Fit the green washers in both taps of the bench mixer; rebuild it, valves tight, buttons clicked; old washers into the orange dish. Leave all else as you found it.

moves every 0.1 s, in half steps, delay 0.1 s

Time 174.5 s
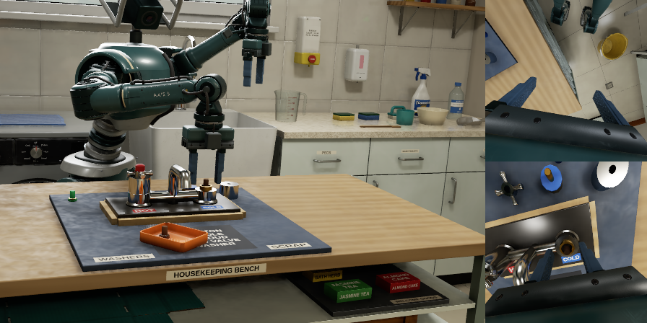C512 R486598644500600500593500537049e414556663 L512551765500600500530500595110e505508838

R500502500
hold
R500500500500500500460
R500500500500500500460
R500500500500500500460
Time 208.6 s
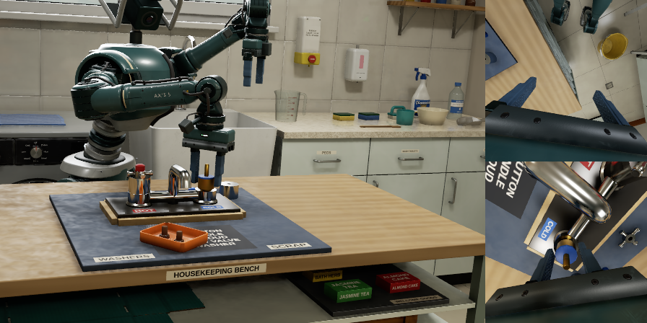C512 R487598644500600500401500517047e415556663 L512551765500600500530500595110e504508838

R500500500502396499500
R500500500500396500500
R500500500500406500500
R500500500500442500500
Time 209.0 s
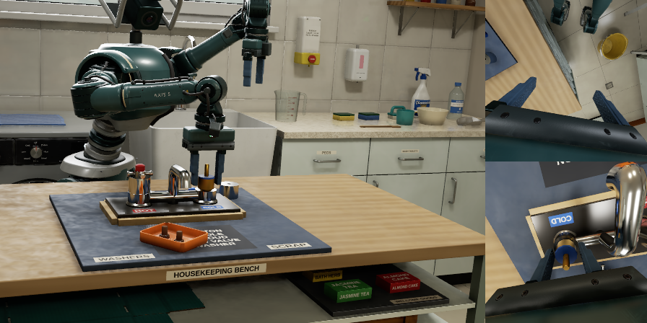C512 R487598644500600500417500445047e415555663 L512551765500600500530500595110e504508838

hold
hold
R500500500500500500460
R500500500500500500460
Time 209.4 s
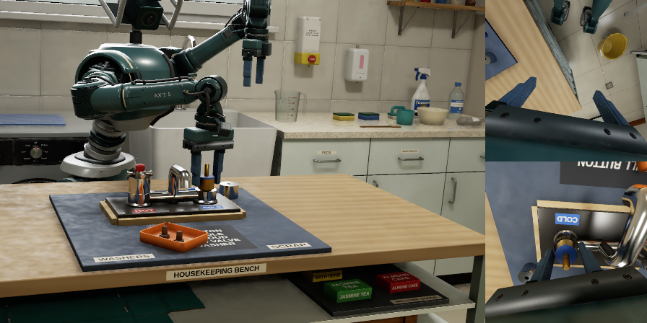C512 R487598644500600500422500437043e415555663 L512551765500600500530500595110e505508838

R500500500500500500460
R500500500500500500490
R500500500500502500490
R500500500500518500490
